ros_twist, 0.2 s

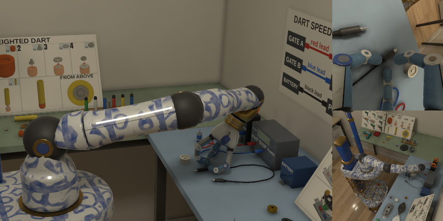R 537 43 15, -54 8 -84, -29 92 27, 24, tips 0 -20 133, 17 10 132, -17 10 132. Base. Camera -169 -1089 722, 42 83 -37, 90 -44 3

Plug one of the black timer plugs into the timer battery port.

twist: {linear: {x: -0.018, y: 0.002, z: -0.044}, angular: {x: -0.02, y: -0.01, z: 0.01}}
gripper: {position: 0.024}
thumb: {thumb_x: 0.000, thumb_y: 0.000, thumb_z: 0.000}
index: {index_x: 0.000, index_y: 0.000, index_z: 0.000}
middle: {middle_x: 0.000, middle_y: 0.000, middle_z: 0.000}
cmd_vel: {linear: {x: 0.000, y: 0.000}, angular: {z: 0.00}}
